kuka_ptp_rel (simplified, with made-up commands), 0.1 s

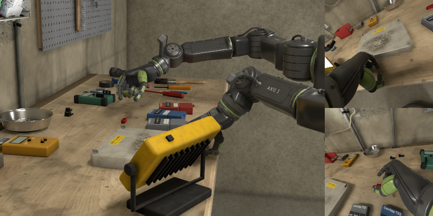R joints 87 121 -95 92 137 -34 9, 324 -633 79, 57 53 -63, 67 -74 -1, 20, tips 15 22 125, 15 71 126, 7 44 74, -10 40 66, -21 39 60. L joints 84 -12 -90 92 50 -74 83, 360 -253 7, -9 -15 -98, -87 49 0, 8, tips 17 -30 106, 19 -61 108, 7 -44 65, -10 -43 57, -22 -42 52. Torso joints 368. Camera 1053 546 397, -57 -78 -25, -81 58 2

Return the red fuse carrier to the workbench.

R: PTP_REL {A1 -1.03, A2 1.50, A3 2.63, A4 0.81, A5 -0.31, A6 -1.70, A7 1.28}
R: GRIP(20.4)
L: PTP_REL {A1 1.05, A2 0.28, A3 1.43, A4 0.77, A5 1.19, A6 -1.24, A7 -0.33}
L: GRIP(11.6)
L: SET_middle({middle_x 0.0, middle_y -0.5, middle_z 1.5})
L: SET_ring({ring_x 0.0, ring_y -0.6, ring_z -1.1})
L: SET_little({little_x -1.1, little_y -1.4, little_z 1.0})
